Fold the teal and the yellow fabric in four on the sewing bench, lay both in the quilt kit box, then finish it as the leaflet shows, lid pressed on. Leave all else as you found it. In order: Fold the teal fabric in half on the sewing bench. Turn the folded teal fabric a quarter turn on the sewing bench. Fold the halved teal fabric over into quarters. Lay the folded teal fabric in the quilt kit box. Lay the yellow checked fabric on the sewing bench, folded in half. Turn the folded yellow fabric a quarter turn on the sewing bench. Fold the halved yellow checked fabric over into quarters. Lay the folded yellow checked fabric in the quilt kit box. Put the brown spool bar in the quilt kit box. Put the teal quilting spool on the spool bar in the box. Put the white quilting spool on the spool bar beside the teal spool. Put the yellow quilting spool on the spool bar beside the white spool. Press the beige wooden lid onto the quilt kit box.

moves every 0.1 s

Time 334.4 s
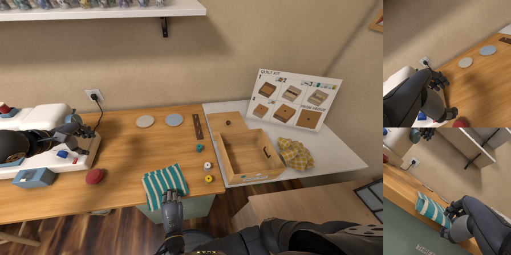C548 R476664293486571569487430570029t515529625i521571627m504574625r488571622l472564609e564634260 L406609326512598516514514402055t515488624i521419625m504418625r487418622l472416610e362559225 E492548

R500500497t502519494i499486496m501492499r500497499l500502500
R500498497t503528488i499479494m501489497r500496499
R501498497t503527488i499480494m500491497r500495499
Ri499481494m500491497r500496499l500499500
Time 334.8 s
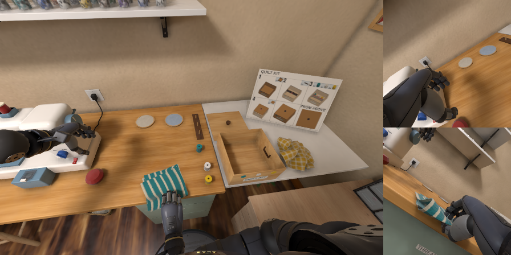C548 R476663292486571569487430570013t517541621i521568625m504569624r488568621l472566609e564634260 L406609326512598516514514402055t515488624i521419625m504418625r487418622l472416610e362559225 E492548

hold
Ri500481494r500496499
Ri500480494
hold
Rm500491498l500499500
hold
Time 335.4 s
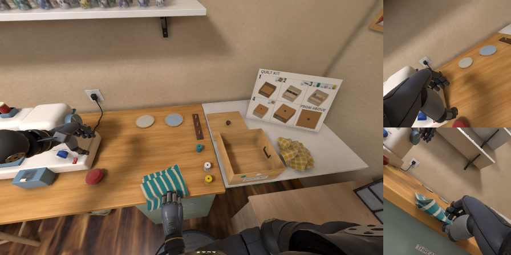C548 R476663292486571569486430570012t517542621i521568625m504569625r487568621l472565609e564634260 L406609326512598516514514402055t515488624i521419625m504418625r487418622l472416610e362559225 E492548

R500502500t502520490e496498513
Rm500491497e492495524
Re490493527
Ri500480494e489492526
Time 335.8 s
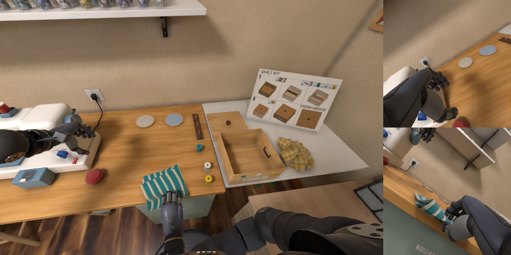C548 R476663292486571569487430570011t517542621i520568625m504568625r487567621l472564609e562632267 L406609326512598516514514402055t515488624i521419625m504418625r487418622l472416610e362559225 E492548

R500493506495501499500e490490528
R499481513490502498500e496490525
R498470521485503498500l500499500e500490522
R499462526483504498500i499482494m501492498r500498500e501490520
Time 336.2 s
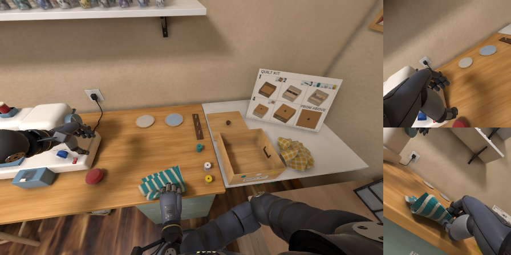C548 R476654298490581558487442580004t518546619i521565625m504566624r487564620l472564609e560628278 L406609326512598516514514402055t515488624i521419625m504418625r487418622l472416610e362559225 E492548

R502457528484503498500t501516493i499482494r500498500e501489521
R506456529487501498500e503487522
R510456530489500498500t501517492i499481493r500498500l500499500e505486522
R513456530489500498500m500492497l500498500e505485521
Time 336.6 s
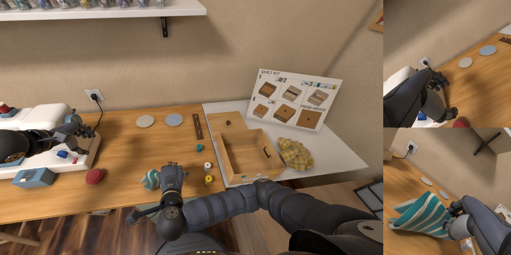C548 R479636309494591541487459590003t518547619i522565625m504565625r487562621l472563609e561623287 L406609326512598516514514402055t515488624i521419625m504418625r487418622l472416610e362559225 E492548

R514456529489500499500r500498500e503485521
R515456529490501499500t501517491r500498500e501484522
R515456529490501498500r500498500e499482523
R516457529490500498500r500498500e498480522
